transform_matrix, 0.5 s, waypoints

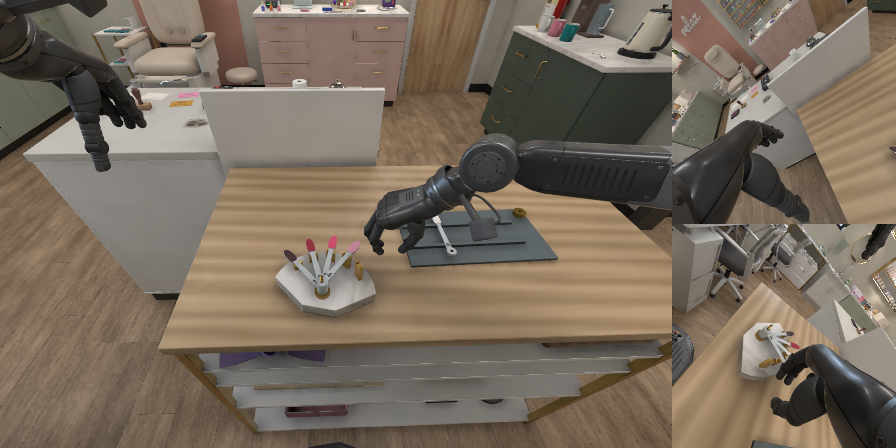R 435 -162 108, 9 -2 -100, 25 97 1, 26, tips 15 27 124, 24 67 126, 6 68 125, -10 40 66, -21 39 60. L 500 238 319, 0 0 -100, -100 0 0, 96, tips 15 12 123, 21 -106 124, 4 -106 125, -13 -107 122, -28 -104 102. Camera 99 -11 517, 70 -9 -70, -13 -99 1
right matrix: -0.965 0.249 0.086 0.435 0.249 0.968 -0.016 -0.162 -0.087 0.006 -0.996 0.108; gripper: 0.026; thumb: 0.015 0.027 0.124; index: 0.024 0.067 0.126; middle: 0.006 0.068 0.125; ring: -0.010 0.040 0.066; little: -0.021 0.039 0.060
left matrix: 0.000 -1.000 -0.002 0.500 -1.000 0.000 0.001 0.238 -0.001 0.002 -1.000 0.319; gripper: 0.096; thumb: 0.015 0.012 0.123; index: 0.021 -0.106 0.124; middle: 0.004 -0.106 0.125; ring: -0.013 -0.107 0.122; little: -0.028 -0.104 0.102

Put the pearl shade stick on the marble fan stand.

right matrix: -0.991 -0.087 0.101 0.476 -0.087 0.996 0.006 -0.323 -0.101 -0.003 -0.995 0.057
left matrix: 0.002 -1.000 -0.002 0.500 -1.000 -0.002 0.001 0.237 -0.001 0.002 -1.000 0.319
